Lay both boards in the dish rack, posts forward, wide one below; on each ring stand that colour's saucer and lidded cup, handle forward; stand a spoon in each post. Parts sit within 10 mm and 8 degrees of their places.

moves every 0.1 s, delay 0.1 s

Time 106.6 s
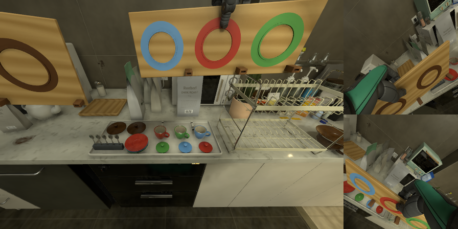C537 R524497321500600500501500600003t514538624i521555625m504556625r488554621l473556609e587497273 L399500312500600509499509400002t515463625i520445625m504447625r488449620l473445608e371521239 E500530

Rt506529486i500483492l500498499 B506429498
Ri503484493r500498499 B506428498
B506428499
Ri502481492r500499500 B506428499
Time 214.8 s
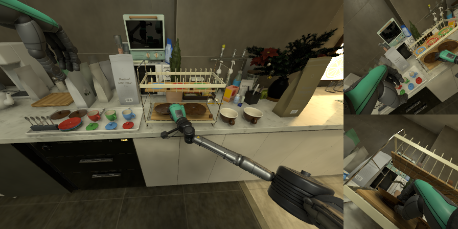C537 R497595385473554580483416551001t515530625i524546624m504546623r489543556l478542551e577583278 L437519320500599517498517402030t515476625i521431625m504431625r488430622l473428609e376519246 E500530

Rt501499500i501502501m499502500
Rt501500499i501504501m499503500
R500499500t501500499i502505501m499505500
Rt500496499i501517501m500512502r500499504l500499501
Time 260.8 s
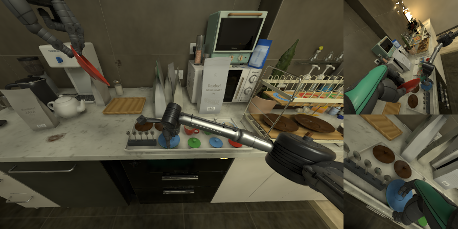C537 R495608340500599486500514599046t514516625i524577625m506577625r490540566l478539559e575564290 L444508321522597514421526445000t516461624i524447626m506446626r490457556l478458551e376516245 E500530

hold
hold
R500500500
R500501500
R500503500
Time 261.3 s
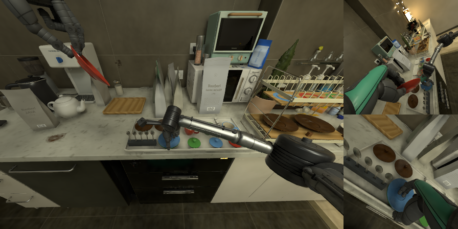C537 R495609340500599486500514599046t514516625i524577625m506577625r490540566l478539559e575564290 L444508321522597514421526445000t516461624i524447626m506446626r490457556l478458551e376516245 E500530

R500504500
R500504500
R500503499
R500499499
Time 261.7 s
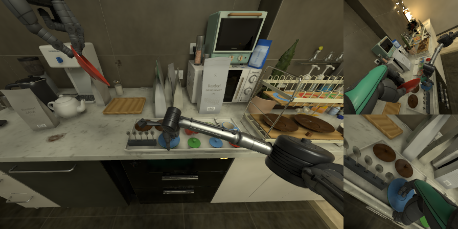C537 R495610340500599487500513599045t514516625i523576625m506577625r490540566l478539559e575565290 L444508321522597514421526445000t516461624i524447626m506446626r490457556l478458551e376516245 E500530

Ri500501500
hold
R500500500
hold
hold
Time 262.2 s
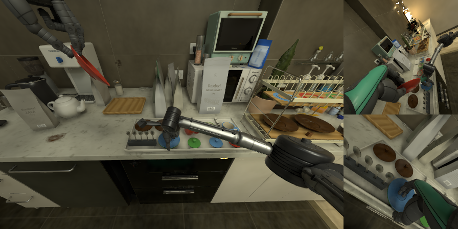C537 R495610340500599486500514599046t514516625i523577625m506577625r490540566l478539559e575565290 L444508321522597514421526445000t516461624i524447626m506446626r490457556l478458551e376516245 E500530

R500500495
R500500490
R500500487499500500500 Lt502488496i498508497m499509495
R500499487
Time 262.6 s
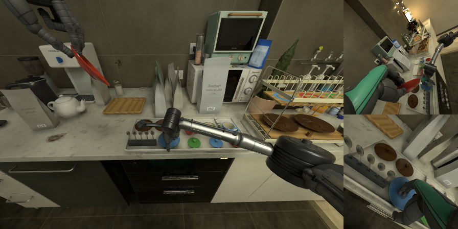C537 R495610338500599486500514599046t514516625i523577625m506577625r490540566l478539559e575565289 L444508321522597514421526445000t515461624i524447626m506446626r490457556l478458551e376516245 E500530

R500498488
R500498488
R500497488
R500497488
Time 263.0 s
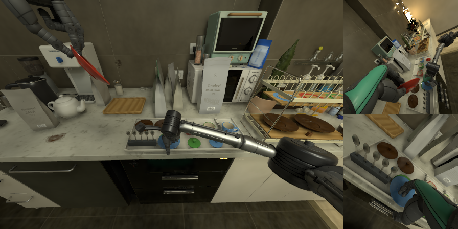C537 R495609333500599486500514599047t514516625i523578625m506578625r490540566l478539559e576566289 L444508321522597514421526445000t515461624i524447626m506447625r490457556l478458551e376516245 E500530

R500498491
Ri501498501
hold
Rm500498500
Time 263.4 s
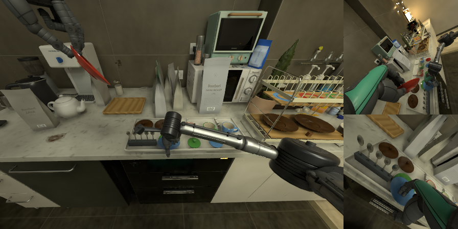C537 R495608330500599486500514599048t514516625i524578626m506579625r490540566l478539559e577566288 L444508321522597514421526445000t515461624i524447626m506447625r490457556l478458551e376516245 E500530

R500502499m500497500
R500498499
R500490499i500498499
R500484499i500498499
R500483500
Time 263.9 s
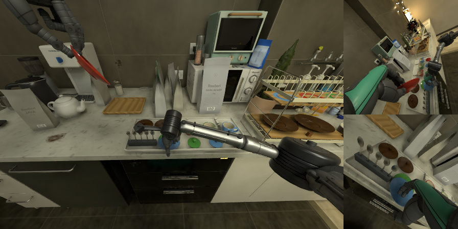C537 R495606330500599486500514599045t514516625i524576626m506576625r490540566l478539559e577566288 L444508321522597514421526445000t515461624i524447626m506447625r490457556l478458551e376516245 E500530

R500488500i500501500m500501500
hold
hold
hold
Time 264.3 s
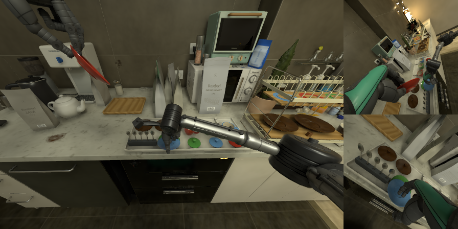C537 R495602330500599486500514599046t514516625i524577625m506577626r490540566l478539559e577564289 L444508321522597514421526445000t515461624i524447626m506447625r490457556l478458551e376516245 E500530

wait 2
R500499498505500500500t501506500i500495500m500495500
R500498496510500500500
R500498493516500500500t500506500i500495500m500495500e509499497 Lm499507496
R501497492519500500500t500505500i500495500m500495500
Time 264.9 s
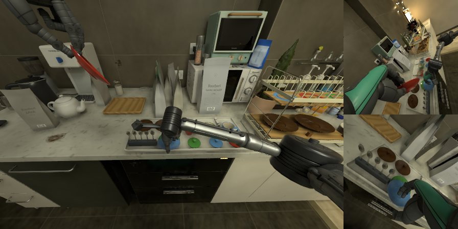C537 R495602330500600492500508600038t515520625i524573625m506573626r490540566l478539559e578564289 L444508321522597514421526445000t515461624i524447626m506447625r490457556l478458551e377516245 E500530

R501497492520500501500t500505499i499498500m500497499
R501498492520500501500t501517495i499491498m500491497r500500498l501500498
R500498492520500500500t500504499i500498499m500498499r499500500l501500500
R500498492520500500500t501510498i500494499m500495499r500500498l500500499
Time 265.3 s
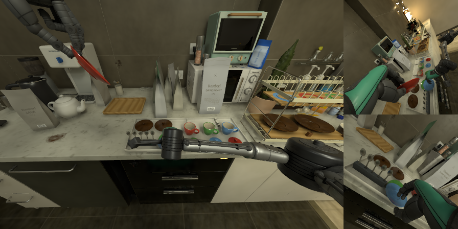C537 R495601328499598519500481598023t515529623i523567625m506567624r490540565l479539559e581565287 L444508321522597514421526445000t515461624i524446626m505447625r490457556l478458551e376516245 E500530

R500499492520500500500t499492502i500504501m500504501r500500501l500500501
R501499493520500500500m500503501e500502499
R501499493520500500500e497502501
R500499493520500500500m500501501e496503501
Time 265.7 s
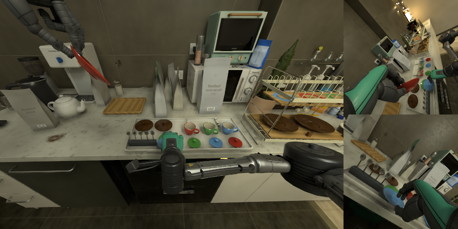C537 R495600326499589545500455589024t515529624i523567625m506567624r490540565l479539559e582567286 L444509321522597514421526445000t515461624i524446626m505447625r490457556l478458551e376516245 E500530

R500503495520500500500
R500506498518500500500
R500517505512500500500
R500525513
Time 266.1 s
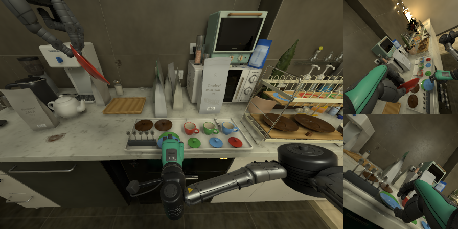C537 R495600325499574567500433574028t515526624i523568625m506568625r490540566l479539559e580569286 L444508321522597514421526445000t515461624i524446626m505447625r490457556l478458551e377516245 E500530

R500524517e497504499
R500517515500500500500 Lt501488496
R500508509
hold
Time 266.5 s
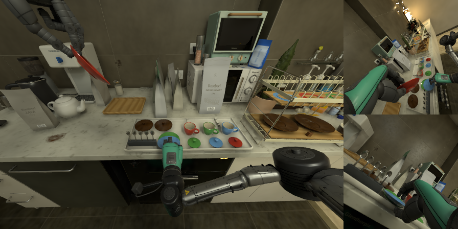C537 R495609331499571571500429571028t515526624i523568625m506568625r490540566l479539559e578571285 L444508321522597514421526445000t515461624i524447626m505447625r490457556l478458551e376516245 E500530

hold
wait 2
Rt500504500i500496500m500495500
hold
Rt500504500i500496500m500495500
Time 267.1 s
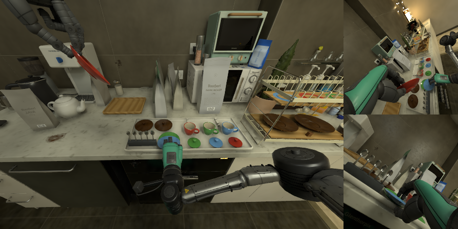C537 R495610331499571571500429571026t515526624i523568625m506567625r490540566l479539559e578571285 L444508321522597514421526445000t515461624i524447626m505447625r490457556l478458551e376516245 E500530

Rt500503500i500496500m500495500
Rt500503500i500496500m500495500
Rt500503500i500496500m500495500
Rt500503500i500496500m500495500
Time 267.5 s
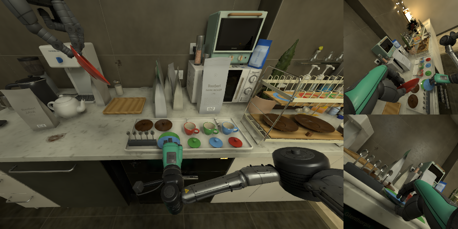C537 R495610331499571571500429571015t515531624i523562625m506560625r490540566l479539559e578571285 L444508321522597514421526445000t515461624i524447626m505447625r490457556l478458551e376516245 E500530

Rt500503500i500496500m500495500
Rt500503500i500496500m500495500
Rt500503500i500495500m500495499
Rt500504500i500495500m500499499
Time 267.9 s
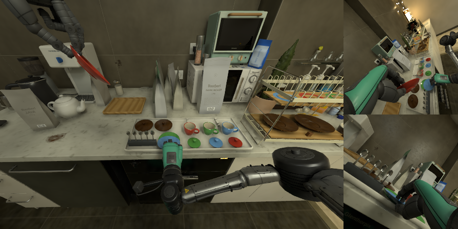C537 R495610331499571571500429571006t515535624i523557625m506554626r490540566l479539559e578571285 L444508321522597514421526445000t515461624i524447626m505447625r490457556l478458551e376516245 E500530

Rt500504500i500495500
Rt500501500i500499500m500498499 Li498509496
Rt501505498i499497498m500495498r500500499l500500499
Rt501510496i499495497m499493497r500500497l501500497
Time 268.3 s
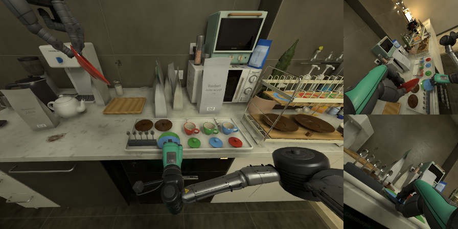C537 R495609331499571571500429571002t515537625i524554626m506554625r490540566l479539559e578571285 L444508321522597514421526445000t515461624i524447626m505447625r490457556l478458551e376516245 E500530

Rt501513495i498494497m499492497
R500500499r500500497l501501497
Rr500500497
Rl500500498
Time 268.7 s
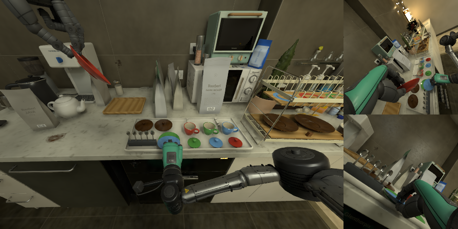C537 R495609331499571571500429571000t515538624i523553625m506552625r490540563l479539556e578571285 L444508321522597514421526445000t515461624i523447625m505447625r490457556l478458551e376516245 E500530

Rr500500497l500500498
hold
Rm499492496r500501497l500501498
hold
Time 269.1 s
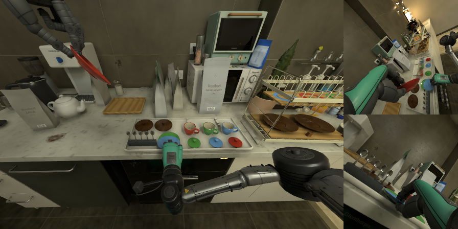C537 R495609331499571571500429571000t515538624i523553625m506553626r490540559l479540553e578571285 L444508321522597514421526445000t515461624i523447625m505447625r490457556l478458551e376516245 E500530

R500499499
R500490498i500495498r500501499l500501499
R501479497499499500500
R501465501496496499500e513480504
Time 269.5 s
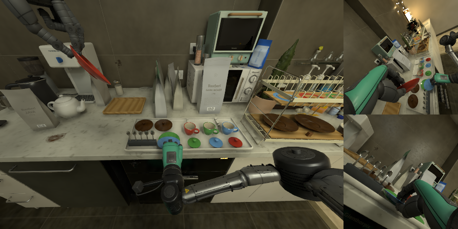C537 R495607330499571570500430571000t515538624i523553625m506552625r490541557l478541552e579571285 L444508321522597514421526445000t515461624i523447625m505447625r490457556l478458551e376516245 E500530

R501455505491492499500r499501499l500500499e521469504
R501447509488488499500e527462502
R503445510486486498500e530460498
R507444509487485498500e531458493
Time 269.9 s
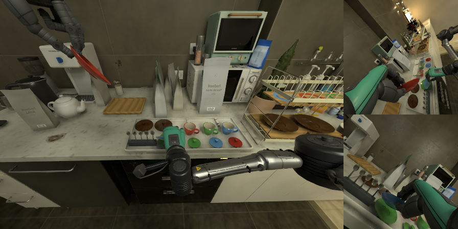C537 R495590332492579560489439579000t515539623i524553625m506552626r490542556l478542551e586560287 L444508321522597514421526445000t515461624i523447625m505447625r490457556l478458551e376516245 E500530

R513443507488485498500
R522445506491485497500
R530448505493485497500
R537452502494486498500
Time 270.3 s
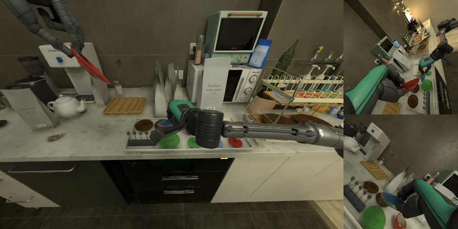C537 R501568335485588546470452582000t515539623i524553625m506552626r490542556l478541551e599545282 L444508321522596514421526445000t515461624i523447625m505447625r490457556l478458551e377516245 E500530

R540455497495487498500e537476460
R540458490496488498500e533480458
R539459484496488498500e528485458
R539459481496488498500e523490460
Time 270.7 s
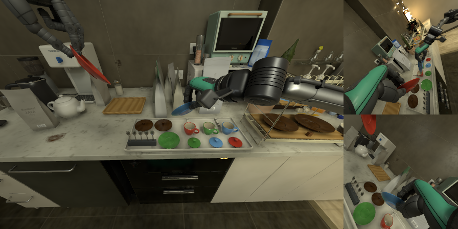C537 R519549332480591536452459578000t515539623i524553625m506552626r490542556l478541551e616534262 L444508321522597514421526445000t515461624i523447625m505447625r490457556l478458551e376516245 E500530

R539459481496488497500e519490464
R539459484495488497500
R538457488495487497500
R538456491495487497500
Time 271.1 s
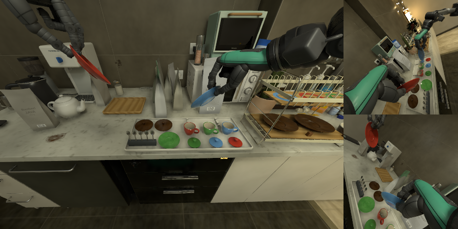C537 R532534326479593530441464572000t515539623i524553625m506552626r490542556l478541551e621531251 L444508321522596514421526445000t515461624i523447625m505447625r490457556l478458551e376516245 E500530

R538456491495487497500
R538457491495487496500
R537460491495487496500
R530467493496489497500
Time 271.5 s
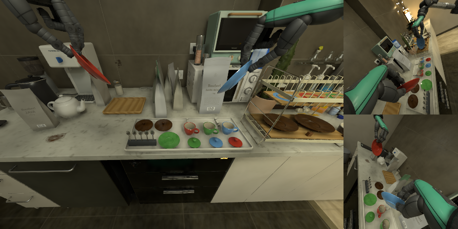C537 R548516322478595521428470562000t515539623i524553625m506552626r490542556l478541551e622529249 L444508321522597514421526445000t515461624i523447625m505447625r490457556l478458551e376516245 E500530

R522476495496492498500
R511488498t500511497i498494498r500501499
hold
R500501500
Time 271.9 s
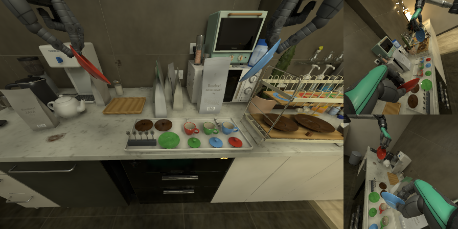C537 R555508320478596515422473556000t515539624i523553625m506552626r490543556l478542551e620526252 L444508321522597514421526445000t515461624i523447625m505447625r490457556l478458551e376516245 E500530

hold
hold
hold
hold
R500499500 B500497500
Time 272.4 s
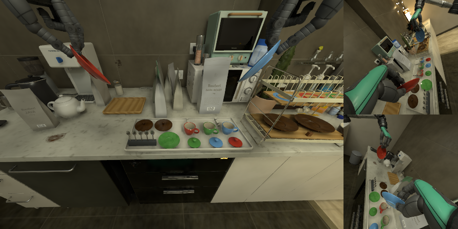C537 R555508320478596515422474556000t515539624i523553625m506552626r490543556l478542551e620526252 L444508321522597514421526445000t515461624i523447625m505447625r490457556l478458551e376516245 E500530

B500492500
B500485500
B500479499
B500473499
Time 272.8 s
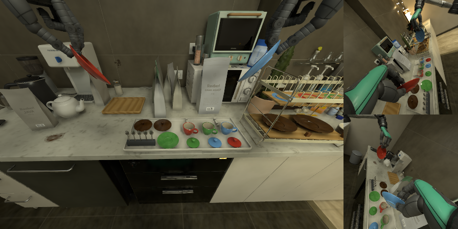C537 R555508320479597515421474556000t515539624i523553625m506552626r490543556l478542551e621526252 L444508321522596514421526445000t515461624i523447625m505447625r490457556l478458551e377516245 E500530

B499468499
B499462499
B499457499
B500452499
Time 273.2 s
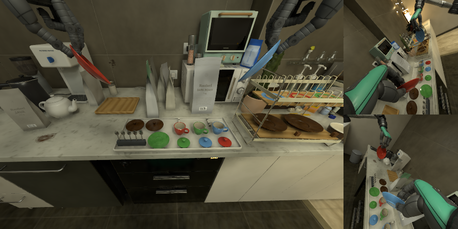C537 R555508320479597515421474556000t515539624i523553625m506552626r490543556l478542551e621526252 L444508321522596514421526445000t515461624i523447625m505447625r490457556l478458551e377516245 E500530

Lt500487496m501506497 B500448499
B499444498
B499441498
B499438499
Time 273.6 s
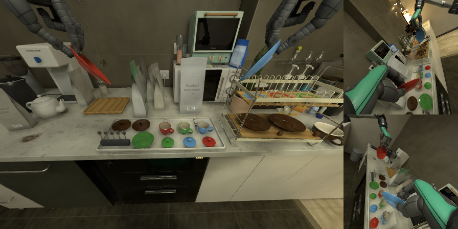C537 R555508320479597515421474556000t515539624i523553625m506552626r490543556l478542551e620526252 L444508321522596514421526445000t514461624i523447625m507446625r490457556l478458551e377516245 E500530

B500436499
B499434499
B499433498
B499432498
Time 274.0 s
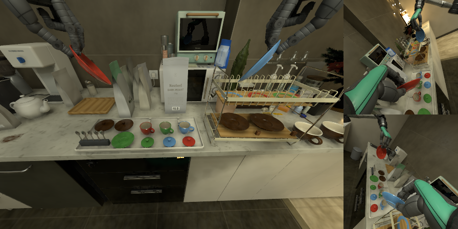C537 R555508320478597515422474556000t515539624i523553625m506552626r490543556l478542551e620526252 L444508321522596514421526445000t514461624i523447625m507446626r490457556l478458551e377516245 E500530

Lt502487495m499507496 B499433498
B499433498
B499435498
B499436498
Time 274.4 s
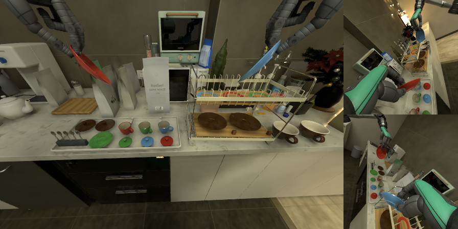C537 R555508320478597515422474556000t515539624i523553625m506552626r490543556l478542551e620526252 L444508321522597514420526445000t515461624i523447625m507446625r490457556l478458551e376516245 E500530

B499439499
B499442499
B500446499
B500449498
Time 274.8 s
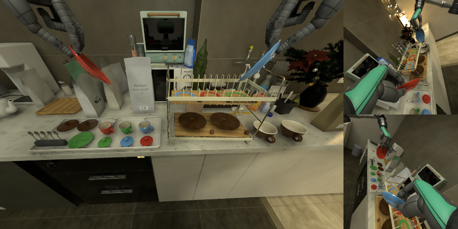C537 R555508320478596515422474556000t515539624i523553625m506552626r490543556l478542551e620526252 L444508321522597514420526445000t515461624i523447625m507446625r490457556l478458551e376516245 E500530

B500453499
Rt499510496m500491495 B499458499
B499464499
B499470499
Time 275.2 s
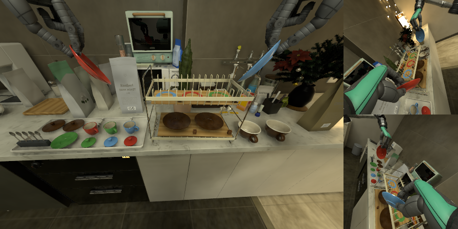C537 R555508320478596515422474556000t515539624i523553625m506552626r490543556l478542551e620526252 L444508321522597514420526445000t515461624i523447625m507446625r490457556l478458551e376516245 E500530

B500475500
B500481500
B500487499
hold
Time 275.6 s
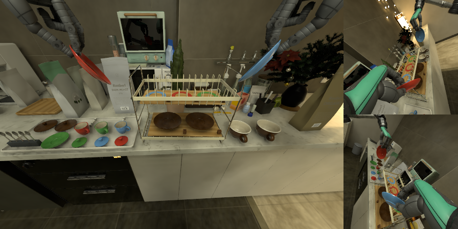C537 R555508320478596515422474556000t515538624i523553625m507552625r490543556l478542551e620526252 L444508321522597514420526445000t515461624i523447625m507446625r490457556l478458551e376516246 E500530

hold
Lt503487496i498508497m499508496
hold
hold
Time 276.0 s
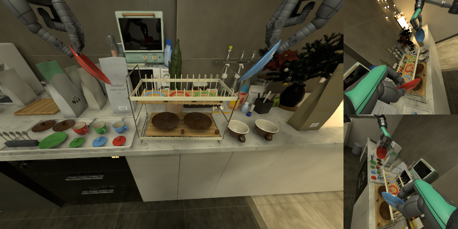C537 R555508320478597515422474556000t515538624i523553625m507552625r490543556l478542551e620526252 L444508321522597514420526445000t515461624i523447625m507446625r490457556l478458551e377516245 E500530

hold
hold
hold
hold
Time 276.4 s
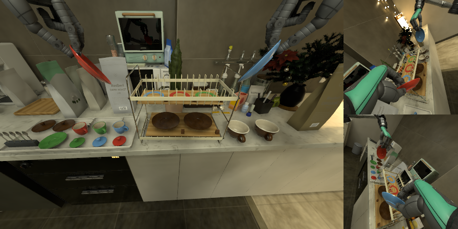C537 R555508320478597515422474556000t515538624i523553625m507552625r490543556l478542551e620526252 L444508321522597514420526445000t515461624i523447625m507446625r490457556l478458551e376516245 E500530

hold
hold
R487500507500498501500
R472500515501497501500
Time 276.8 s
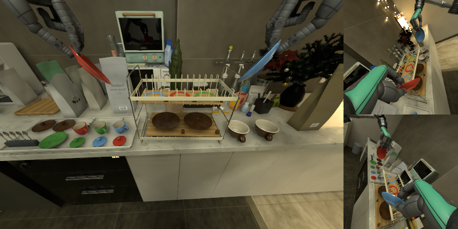C537 R555508320478597515422474556000t515538624i523553625m507552625r490543556l478542551e620526252 L444508321522597514421526445000t515461624i523447625m507446625r490457556l478458551e377516245 E500530

R457500522501495501500
R451500526501494501500
R447500527501494502500e473490536
R448500527501494502500e472489532
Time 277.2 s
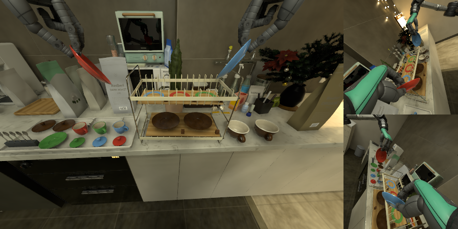C537 R541508328476596514418472551000t515538624i523553625m507552625r490543556l478542551e614524263 L444508321522597514421526445000t515461624i523447625m507446625r490457556l478458551e376516245 E500530

R449500525502494502500
R449500525502494502500t500511496i499495498m499492495
R449500526502494502500
R448499527501494502500
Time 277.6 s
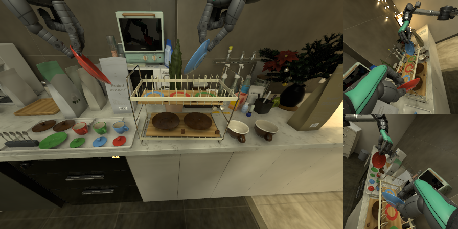C537 R520509339473595513415470543000t515538624i523553625m507552625r490543556l478542551e601520277 L444508321522597514420526445000t515461624i523447625m507446625r490457556l478458551e376516245 E500530

R449500528502494502500
R449502527502494502500e455494522
R453509528502495502500e457496518
R459518529501496502500 Li499507497
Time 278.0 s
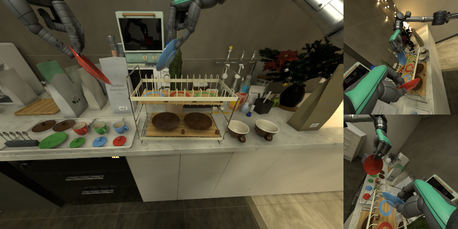C537 R499509350470595511412468535000t515538624i523553625m507552625r490543556l478542551e584518288 L444509321522597514421526445000t515461624i523447625m507446625r490457556l478458551e377516245 E500530

R470531530
R481540528
R490538523
R494527516
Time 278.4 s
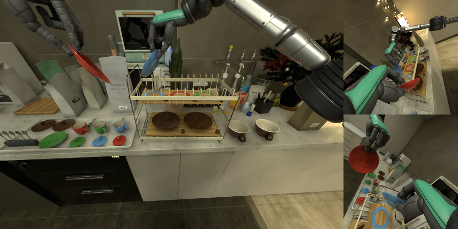C537 R486520361468594510411467532000t515538624i523553625m507552625r490543556l478542551e571521293 L444508321522596514421526445000t516461624i524447625m507446625r490457556l478458551e377515245 E500530

R497513507
R499505502501500500500
hold
hold
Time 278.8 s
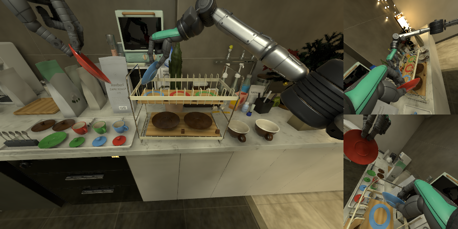C537 R484528365468594511411466531000t515538624i523553625m507552625r490543556l478542551e568525295 L444508321522597514421526445000t516461624i524447625m507446625r490457556l478458551e377516245 E500530

hold
hold
hold
R500498499
hold
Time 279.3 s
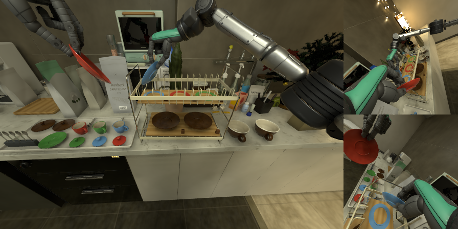C537 R484528365468594511411466531000t515538624i523553625m507552625r490543556l478542551e568525295 L444508321522597514421526445000t516461624i524447625m507446625r490457556l478458551e377516245 E500530

R501498499 Lt503486495i498507498
hold
hold
hold
